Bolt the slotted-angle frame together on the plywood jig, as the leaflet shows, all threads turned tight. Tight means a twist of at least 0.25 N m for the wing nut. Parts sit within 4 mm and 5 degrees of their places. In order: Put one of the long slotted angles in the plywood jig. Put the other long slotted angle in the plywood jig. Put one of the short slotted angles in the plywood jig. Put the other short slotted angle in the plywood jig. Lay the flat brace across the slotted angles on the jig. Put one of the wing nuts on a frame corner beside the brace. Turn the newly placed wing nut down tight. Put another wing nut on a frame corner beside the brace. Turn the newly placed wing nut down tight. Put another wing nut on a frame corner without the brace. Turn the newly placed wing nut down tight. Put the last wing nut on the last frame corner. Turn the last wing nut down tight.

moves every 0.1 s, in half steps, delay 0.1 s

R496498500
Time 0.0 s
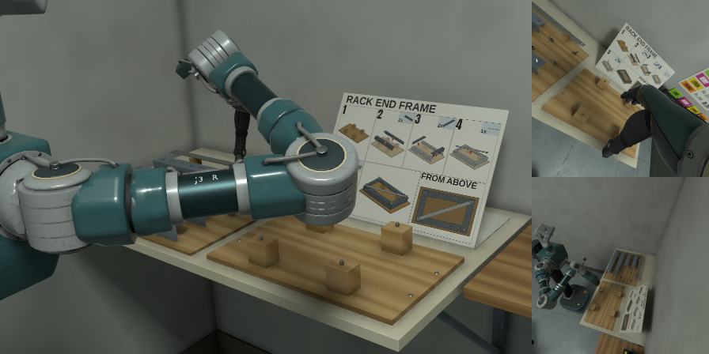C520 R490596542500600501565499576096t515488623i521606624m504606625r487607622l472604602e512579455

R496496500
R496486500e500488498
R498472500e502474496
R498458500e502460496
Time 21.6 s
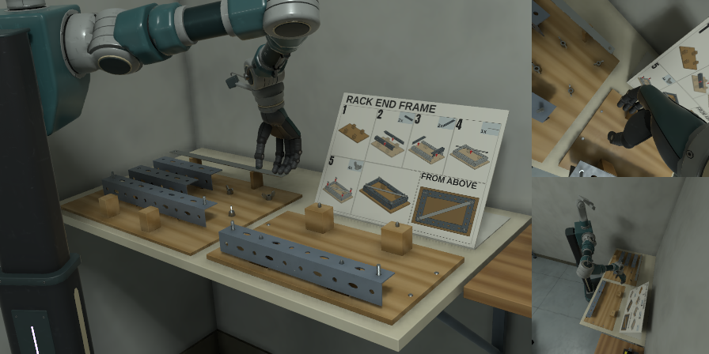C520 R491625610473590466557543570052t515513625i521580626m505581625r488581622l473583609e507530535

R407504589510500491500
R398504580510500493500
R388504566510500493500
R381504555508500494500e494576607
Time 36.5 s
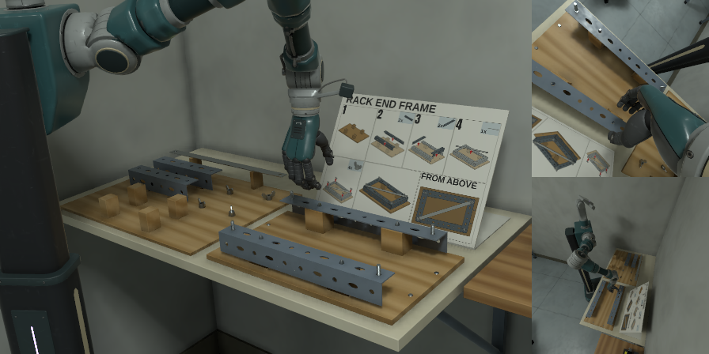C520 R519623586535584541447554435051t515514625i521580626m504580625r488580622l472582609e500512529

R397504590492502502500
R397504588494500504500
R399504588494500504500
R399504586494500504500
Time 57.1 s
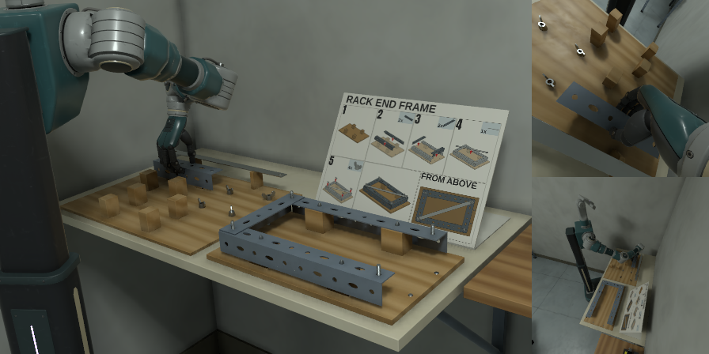C520 R433648688524595517439529426034t515521624i521570626m504570625r487569622l473567609e464582627

Rt503534489i499480494r500495499
Rt503535488i499479494m500489497
hold
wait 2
R500488498
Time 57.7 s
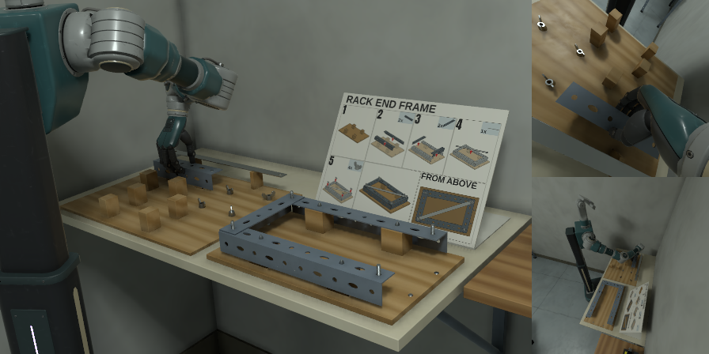C520 R433648688524596517439529426033t515521625i522569626m504569626r487568622l473563609e464582627

R498472498
R496446498
R496424494
R503404484500496500500
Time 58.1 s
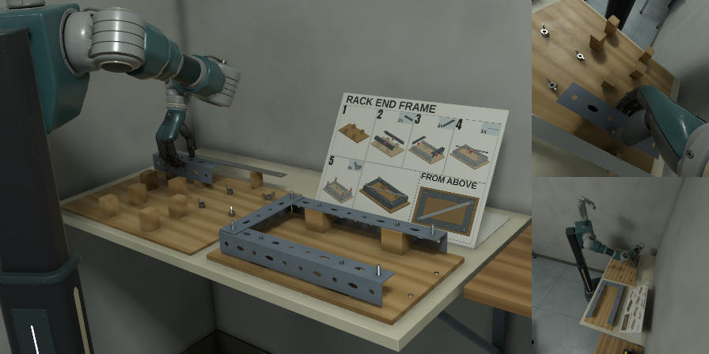C520 R433641688524596517439529427033t516521625i522569626m504569626r487568622l473563609e466580627

R516398467500492500500e549458489
R541426438500484500500e576462462
R567464408500476500500e595464439
R582490391498472500500e598468420
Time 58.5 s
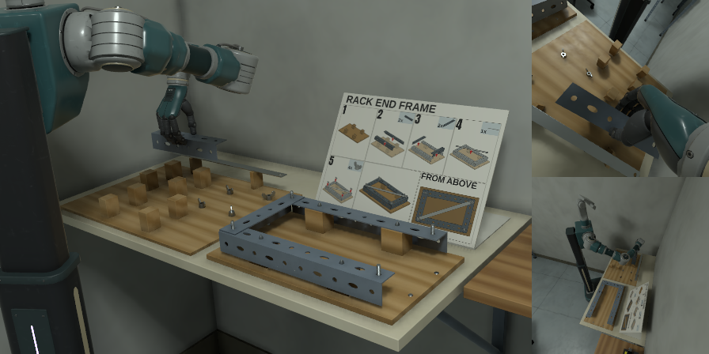C520 R439624679523595520445529422033t515521625i522568626m504569626r487568622l473563609e477573623

R582494389498470500500e589472411
R580496391498470500500
R580496391498470500500
R580496391498470500500
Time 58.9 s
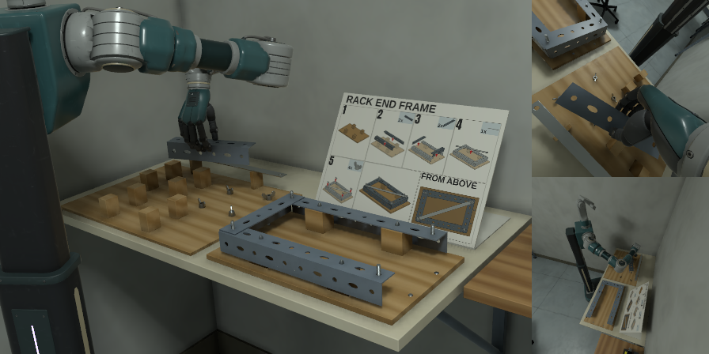C520 R457624656518595524463530412033t515521625i522568626m504569626r487568622l473563609e496567604

R582496391498470500500
R582496391498470500500
R582496391498470500500
R580496393498470500500
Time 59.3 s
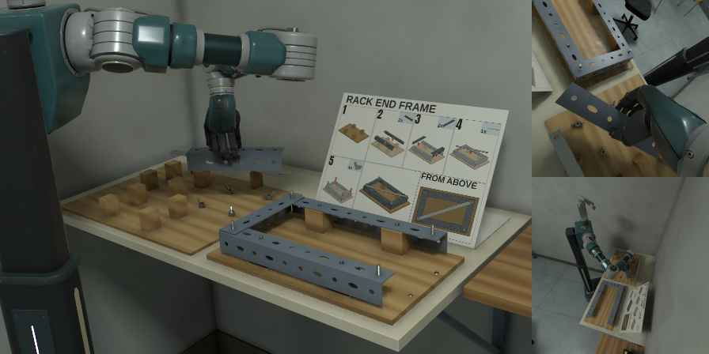C520 R475623634512595527484529406033t515521625i522568626m504569626r487568622l473563609e508560581

R580496393498472500500
R580494393498472500500
R582494393500470500500
R582494393500470498500
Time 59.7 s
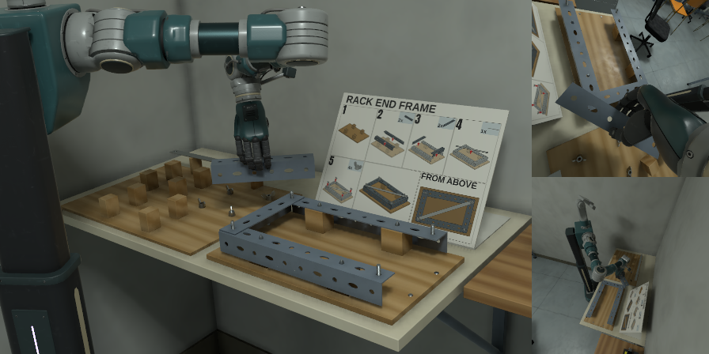C520 R493623612506595529504529404033t515521625i522568626m504569626r487568622l473563609e512547555

R580494391498470498500
R580494393498470500500
R582494393500470500500
R582494393500472500500
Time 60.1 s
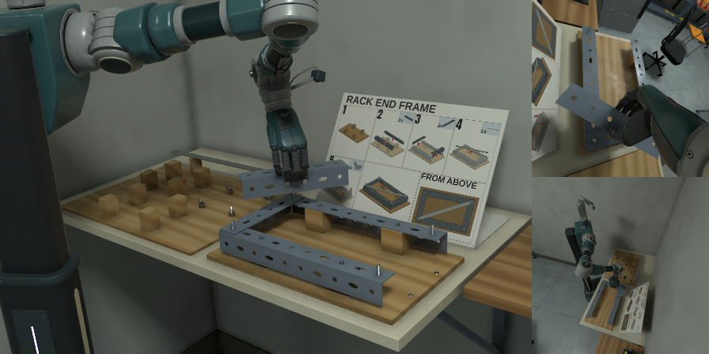C520 R510623590500595530526529408033t515521625i522568626m504569626r487568622l473563609e507530532

R580494393500472500500e450444435
R580494393498470500500e453456443
R580494395500470498500
R582494395500470498500
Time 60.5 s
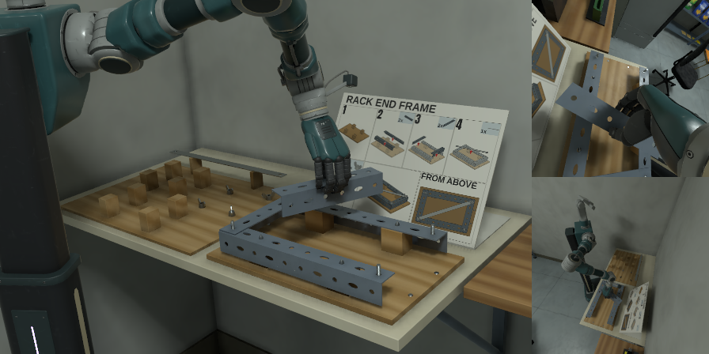C520 R528623568493595530545529415033t515521625i522568626m504569626r487568622l473563609e496517518

R582494395498470500500
R580494395498470500500e481494477
R578494397500470498500e485506477
R575496404500472498500e493518480
